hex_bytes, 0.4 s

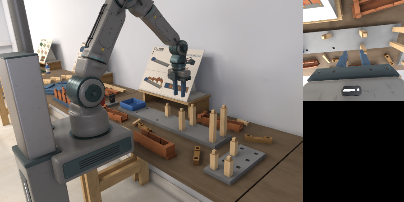R 117 361 1173, 0 100 1, 65 1 -76, 38. Base. Camera 548, -2 32 95, 100 5 0

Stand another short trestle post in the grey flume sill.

609CFE7257F78067FEA71800800800
